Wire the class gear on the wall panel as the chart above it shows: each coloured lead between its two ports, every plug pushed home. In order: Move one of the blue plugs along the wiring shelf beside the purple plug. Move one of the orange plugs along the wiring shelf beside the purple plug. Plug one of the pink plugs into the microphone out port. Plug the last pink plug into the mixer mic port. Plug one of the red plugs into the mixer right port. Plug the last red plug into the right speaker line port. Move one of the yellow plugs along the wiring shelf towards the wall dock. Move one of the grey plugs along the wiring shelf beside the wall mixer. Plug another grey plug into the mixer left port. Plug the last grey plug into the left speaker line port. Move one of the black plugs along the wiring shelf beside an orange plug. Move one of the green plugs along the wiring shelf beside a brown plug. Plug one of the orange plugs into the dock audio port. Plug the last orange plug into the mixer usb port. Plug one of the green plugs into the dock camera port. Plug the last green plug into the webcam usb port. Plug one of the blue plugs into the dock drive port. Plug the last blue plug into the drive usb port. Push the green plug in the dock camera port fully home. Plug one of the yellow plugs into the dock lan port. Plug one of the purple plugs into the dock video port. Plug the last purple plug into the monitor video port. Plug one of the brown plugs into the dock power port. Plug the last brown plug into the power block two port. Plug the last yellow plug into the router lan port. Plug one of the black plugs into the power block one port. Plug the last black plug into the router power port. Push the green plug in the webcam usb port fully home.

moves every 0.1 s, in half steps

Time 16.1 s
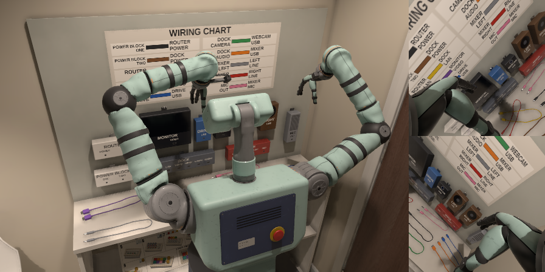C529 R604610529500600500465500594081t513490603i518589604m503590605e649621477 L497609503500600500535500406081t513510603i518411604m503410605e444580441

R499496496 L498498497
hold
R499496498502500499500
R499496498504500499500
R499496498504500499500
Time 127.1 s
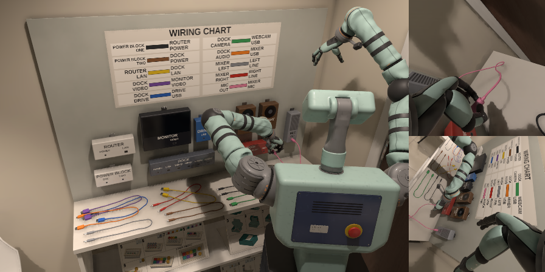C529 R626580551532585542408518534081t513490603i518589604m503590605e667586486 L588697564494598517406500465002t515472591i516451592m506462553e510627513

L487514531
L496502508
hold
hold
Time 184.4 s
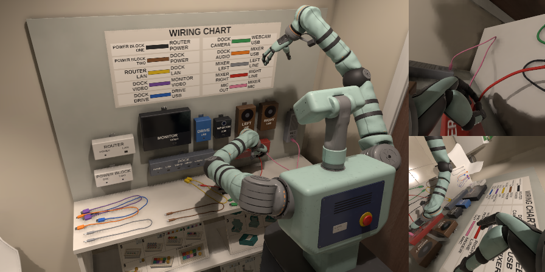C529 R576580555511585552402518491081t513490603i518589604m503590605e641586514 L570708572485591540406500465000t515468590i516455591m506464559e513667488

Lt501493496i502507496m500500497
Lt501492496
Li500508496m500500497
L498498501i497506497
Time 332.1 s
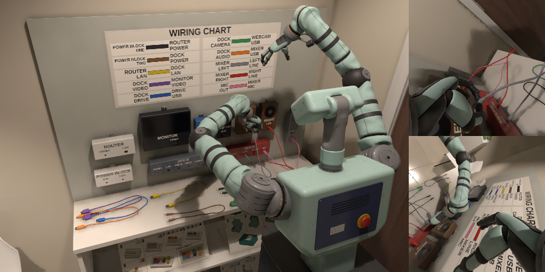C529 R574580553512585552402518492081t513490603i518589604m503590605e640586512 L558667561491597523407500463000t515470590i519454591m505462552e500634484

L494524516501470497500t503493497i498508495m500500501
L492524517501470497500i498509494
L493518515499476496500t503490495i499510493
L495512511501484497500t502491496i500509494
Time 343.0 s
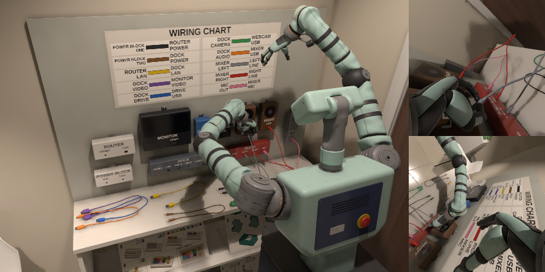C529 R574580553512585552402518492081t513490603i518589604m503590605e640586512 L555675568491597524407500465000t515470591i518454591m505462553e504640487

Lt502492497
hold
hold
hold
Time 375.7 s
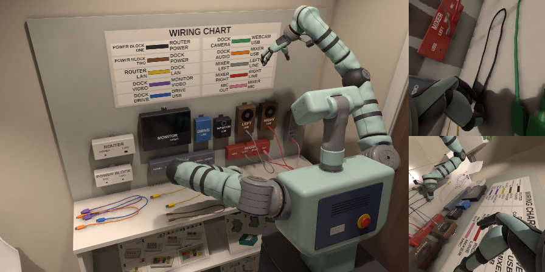C529 R574580553512585552402518492081t513490603i518589604m503590605e640586512 L526732528473596503489500401002t514471591i515450591m505464562e480655466

L501498497t500503500i500501500
Lt500500499i500502499m500500498
Lt500499498m500500497
Lt501496498i501504498
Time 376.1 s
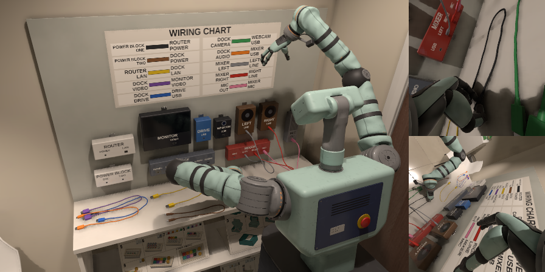C529 R574580553512585552402518492081t513490603i518589604m503590605e640586512 L526732528473596502489500401002t514472590i515451591m505464561e480655466

L502496499t501495498i501505498m500500497
L502486499t501490495i502510495m500500497
L502474499t501488494i502511494
L502460499t501493497i501506497m500500497e496470501
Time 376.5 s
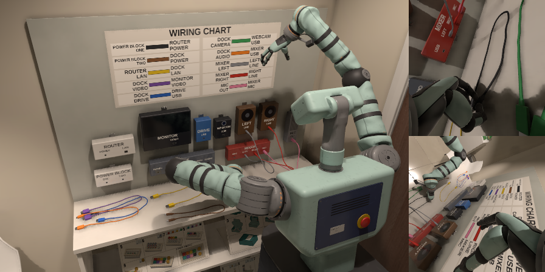C529 R574580553512585552402519492081t513490603i518589604m503590605e640586512 L526729528473596502489500401000t514471589i516454590m505464557e480654466

L501446497t501493497i501507497e494460499
L502426499m500500497e492450496
L502408499e493440493
L502396499500500500500t502491496i501508495m500499498e493434490
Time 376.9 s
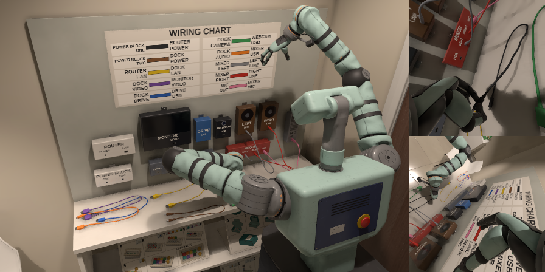C529 R574580553512585552402518492081t513490603i518589604m503590605e640586512 L526711528473596503489500401000t514471590i516454591m505464554e478643464

L503398498t502489495i501510494e498436489
L502436496t502487493i502512492
Lt502485492i502513491m500499499
L502496499t502487493i501512492
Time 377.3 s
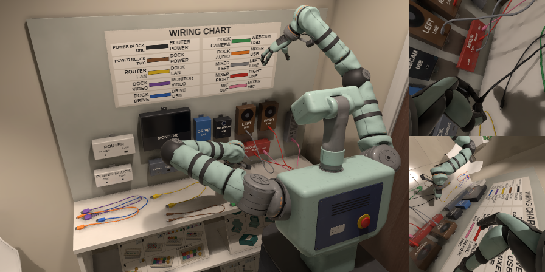C529 R574580553512585552402518492081t513490603i518589604m503590605e640586512 L526701528473596503489500401000t514470590i516454591m505462553e477634462

Lt502491496i501509495
Lt502493497i501507496
L502494499
L498474497500498507500
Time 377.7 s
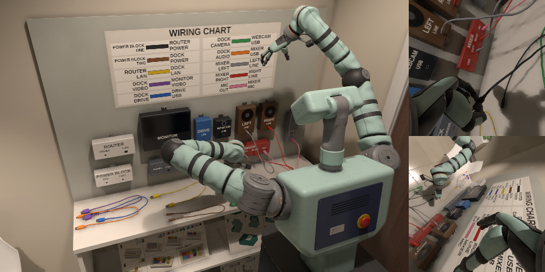C529 R574580553512585552402519492081t513490603i518589604m503590605e640586512 L526700528472596503490500401000t515470590i517454591m505462552e477634462

L493452497501496516500
L492432498501496523500
L491416497500494529500
L488408496502492530500t502491496i501509495
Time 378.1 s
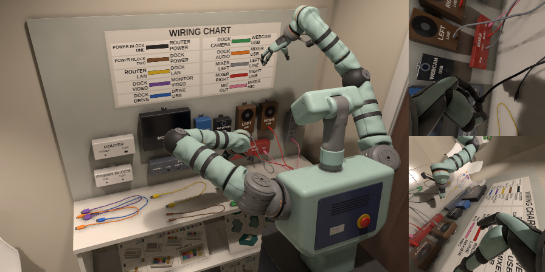C529 R574580553512585552402519492081t513490603i518589604m503590605e640586512 L523684528455589502493499400000t515470590i517454591m505462552e480624464

L488406496502492530500t502489494i501510493
L487406495500494532500t502487493i500512492
L486406497500496532500t503486492i498513491
L487404499502498530500t504484491i502515489
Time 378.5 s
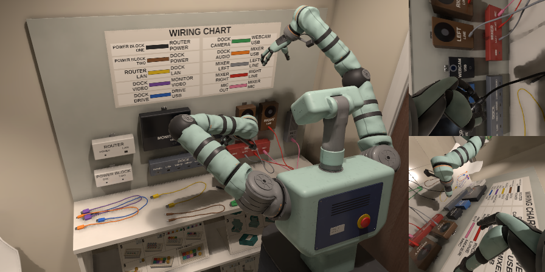C529 R574580553512585552402518492081t513490603i518589604m503590605e640586512 L519666527438579501497499400000t514470590i516454591m505462552e485611463

L488404501502502528500t504484490
L489406502503508525500
L491406504504514524500t504487493i503512492
L492406506503518522500t503491495i502509494
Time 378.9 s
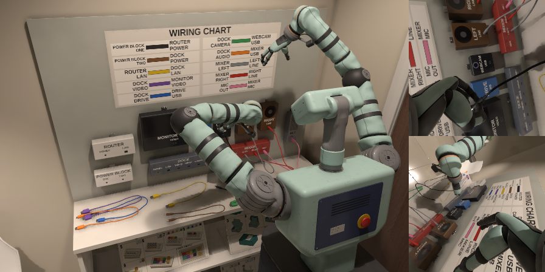C529 R574580553512585552402518492081t513490603i518589604m503590605e640586512 L516643529424564509489501401000t515470590i516454591m505462552e488603459

L492406506502518520500t503489494i503510493
L493408507502518520500t503487493i503512492
L491406508504520519500t502485491i503513490
L491406508505520518500t502483490i503515489
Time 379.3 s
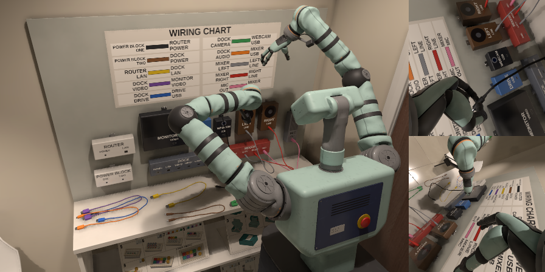C529 R574580553512585552402518492081t513490603i518589604m503590605e640586512 L514622531417552522474500403000t516470590i516454591m505462552e487600454

L493406507504518517500e498486480
L494408509506516515500i503515489
L494410509506516513500
L493422507505514511500
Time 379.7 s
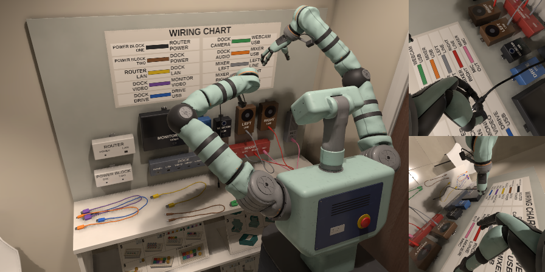C529 R574580553512585552402518492081t513490603i518589604m503590605e640586512 L512604534416543533463500407000t516470590i516454591m505462552e486597450

L492436503504512509500
L479460488
L461480468501502502500
L452488458t502485492i503514490
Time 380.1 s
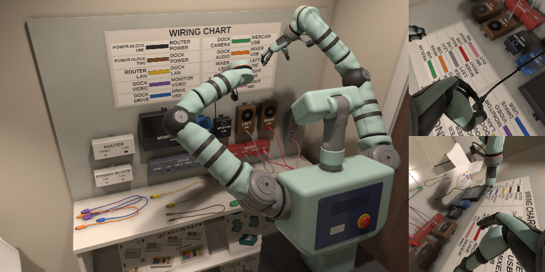C529 R574580554512585552402518492081t513490603i518589604m503590605e640586512 L505595531416539538458500409000t516470590i516454591m505462552e484597445

L451490456t501489495i502511493
L452490458t501494497i501507496
L452490458
L454490458
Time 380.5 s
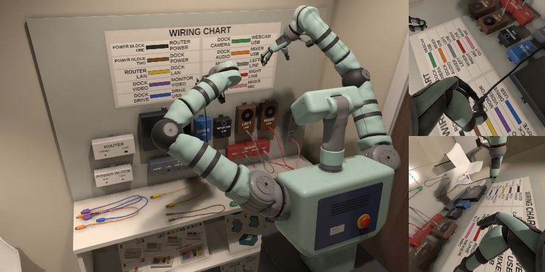C529 R574580553512585552402518492081t513490603i518589604m503590605e640586512 L494593521416539539458500409000t516471590i516454591m505462552e477601434

L454490458
L452488458
L452488458
L454488458
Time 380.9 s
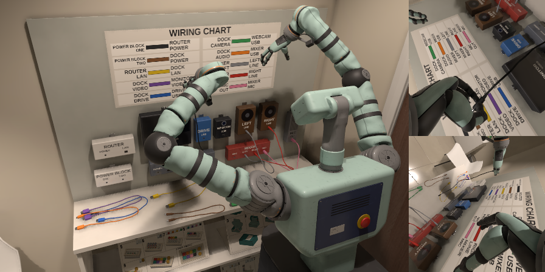C529 R574580553512585552402518492081t513490603i518589604m503590605e640586512 L484592514416539539458500409000t516471590i516454591m505462552e474606423

L454488458
L462490466
L474492477
L488494486
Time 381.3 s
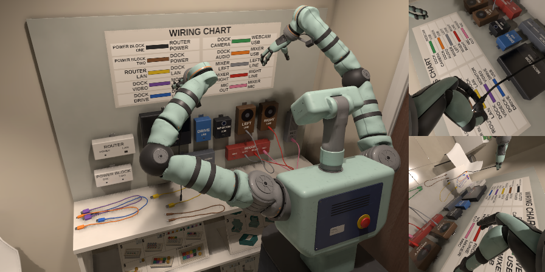C529 R574580553512585552402519492081t513490603i518589604m503590605e640586512 L475591507417539539458500409000t516471590i516454591m505462552e472609415

hold
hold
hold
hold
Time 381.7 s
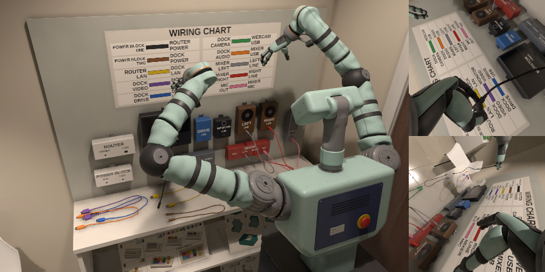C529 R574580553512585552402519492081t513490603i518589604m503590605e640586512 L475591506416539538458500409000t516471590i516454591m505462552e472609414

hold
L506496498
hold
hold
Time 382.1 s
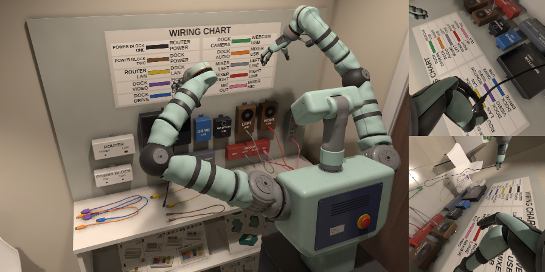C529 R574580553512585552402519492081t513490603i518589604m503590605e640586512 L475591506416539538458500409000t516471590i516454591m505462552e472609414

hold
B500501500
B500507500
B500516500
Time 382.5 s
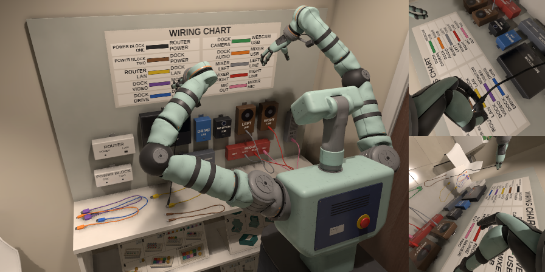C529 R574580553512585552402518492081t513490603i518589604m503590605e638586512 L475590506416539538458500409000t516471590i516454591m505462552e471609414

B500526500
B500535500
B500543500
Lt500493497i502507495 B500550501
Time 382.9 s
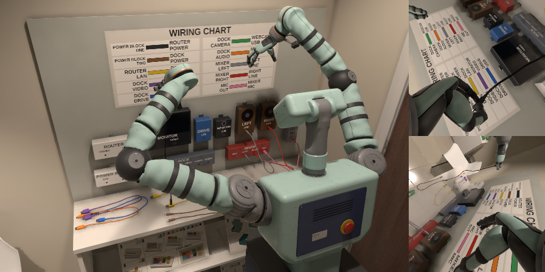C529 R556580547512585552402518492081t513490603i518589604m503590605e624586507 L458590500416539538458500409000t516471590i516454591m505462552e457609409

B500556501
B500561500
B500564500
B500567500
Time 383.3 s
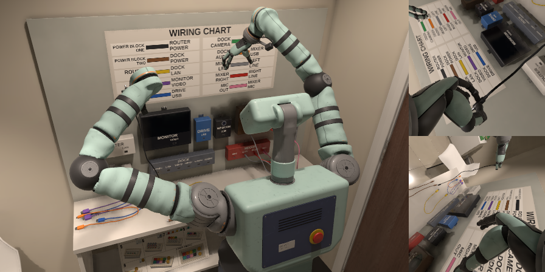C529 R534580539512585552402518492081t513490603i518589604m503590605e600586497 L436590491416539538458500409000t515470590i518454591m505462552e432609399

B500567501
B500567501
B500565500
B500562500
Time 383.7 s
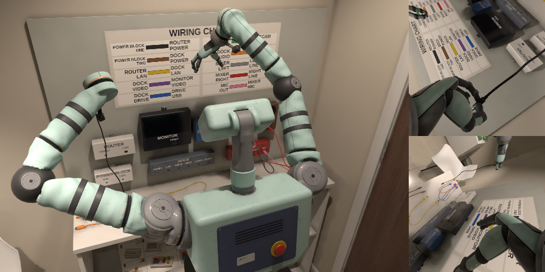C529 R505580528512585552402519492081t513490603i518589604m503590605e572586487 L407591480416539538459500409000t515470590i518454591m505462552e405609389

B499557500
B499551500
B500544501
B500536501
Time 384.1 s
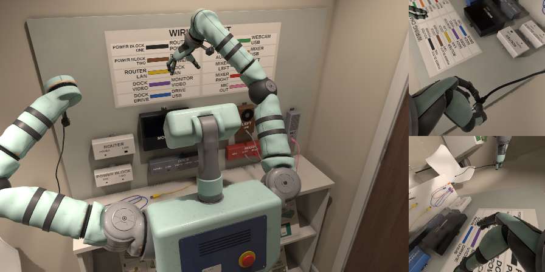C529 R484580519512585552402519492081t513490603i518589604m503590605e551586479 L385591472416539538459500409000t515470590i518454591m505462552e383609381

B500528500
B500518500
B500508500
hold
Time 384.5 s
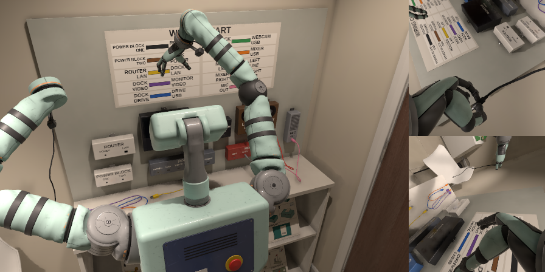C529 R476580516512585552402519492081t513490603i518589604m503590605e543586476 L377591469416539538459500409000t515470590i518454591m505462552e375609378

hold
hold
Lt502494498i499508495
hold
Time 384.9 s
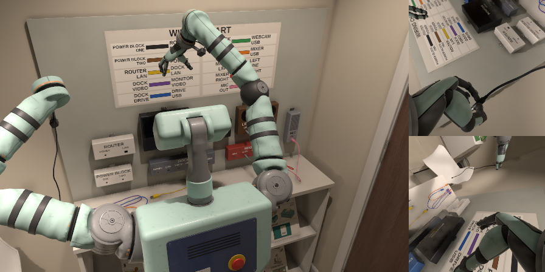C529 R477580517512585552402518492081t513490603i518589604m503590605e542586476 L378590469416539538459500409000t515470590i517454591m505462552e375609377

hold
hold
hold
hold
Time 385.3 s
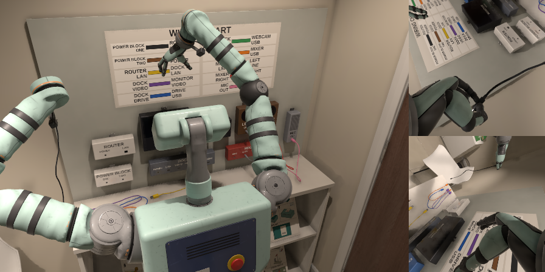C529 R477580517512585552402519492081t513490603i518589604m503590605e542586476 L378590469416539538459500409000t516471590i516454591m505462552e375609377

hold
hold
hold
hold
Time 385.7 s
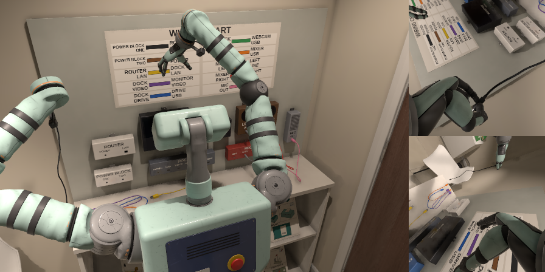C529 R476580516512585552402519492081t513490603i518589604m503590605e542586476 L378591469416539538459500409000t516471590i516454591m505462552e375609377

hold
hold
hold
hold
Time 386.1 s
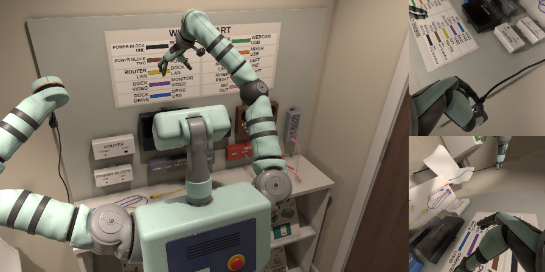C529 R476580517512585552402519492081t513490603i518589604m503590605e542586476 L378590469416539538459500409000t516471590i516454591m505462552e375609377

hold
hold
hold
hold
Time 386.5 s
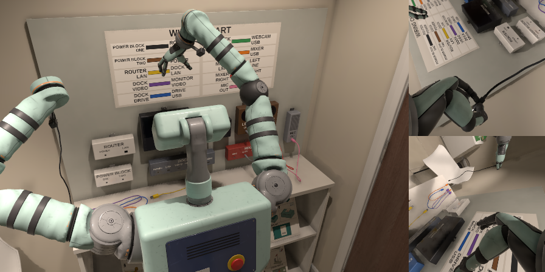C529 R476580517512585552402519492081t513490603i518589604m503590605e542586476 L378590469416539538459500409000t516471590i516454591m505462552e375609377

hold
hold
hold
hold
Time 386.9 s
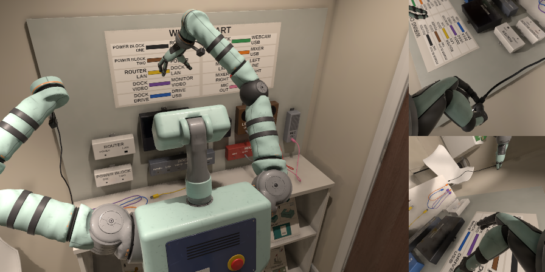C529 R476580517512585552402519492081t513490603i518589604m503590605e542586476 L378590469416539538459500409000t516471590i516454591m505462552e375609377

hold
hold
hold
hold
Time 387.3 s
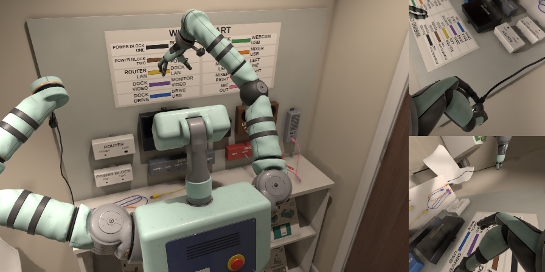C529 R476580517512585552402519492081t513490603i518589604m503590605e542586476 L378590469416539538459500409000t516471590i516454591m505462552e375609377

hold
hold
hold
hold
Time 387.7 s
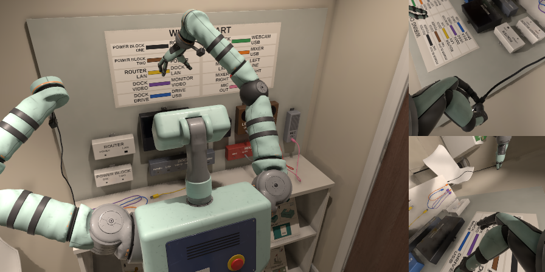C529 R476580517512585552402519492081t513490603i518589604m503590605e542586476 L378590469416539538459500409000t516471590i516454591m505462552e375609377

hold
hold
hold
hold
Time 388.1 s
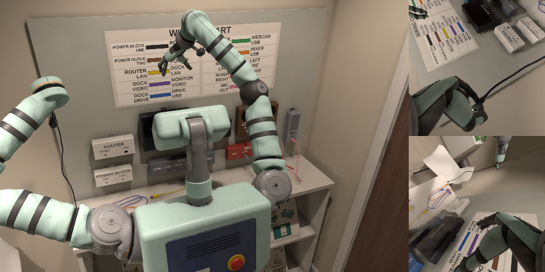C529 R476580517512585552402519492081t513490603i518589604m503590605e542586476 L378590469416539538459500409000t516471590i516454591m505462552e375609377

hold
hold
hold
hold
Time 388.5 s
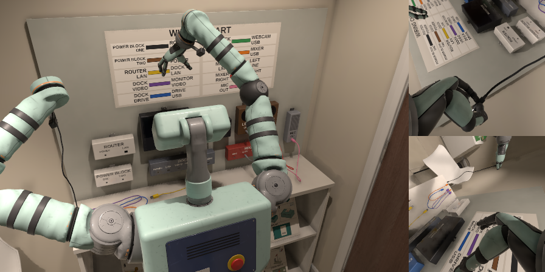C529 R476580517512585552402519492081t513490603i518589604m503590605e542586476 L378590469416539538459500409000t516471590i516454591m505462552e375609377

hold
hold
hold
hold
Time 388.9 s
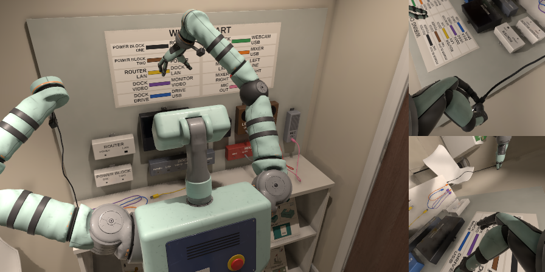C529 R476580517512585552402519492081t513490603i518589604m503590605e542586476 L378590469416539538459500409000t516471590i516454591m505462552e375609377

hold
hold
L507510500t500493497i502507495
L513524501
